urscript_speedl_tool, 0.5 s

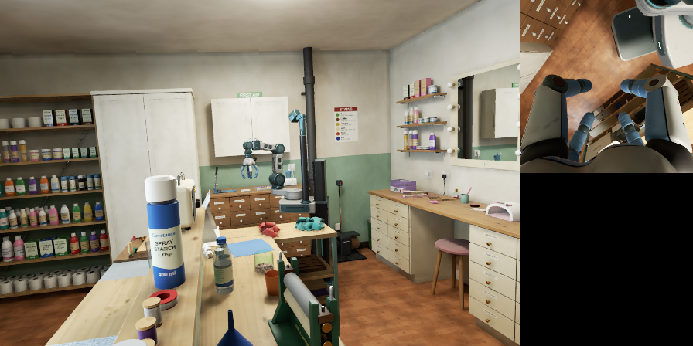R -101 276 2480, 0 100 0, 18 0 -98, 73, tips 0 -46 157, 45 0 157, 0 46 158, -45 0 157. Base. Camera 564, -1 10 99, 100 6 0

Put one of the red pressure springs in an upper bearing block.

speedl(in_tool([0.001, -0.001, 0.001, 0.00, 0.00, 0.00]), a=5)
rq_move(139)
set_thumb([0.000, 0.000, 0.000])
set_index([0.000, 0.000, 0.000])
set_middle([0.000, 0.000, 0.000])
set_ring([0.000, 0.000, 0.000])
set_base([0.177, 0.011, 0.268])
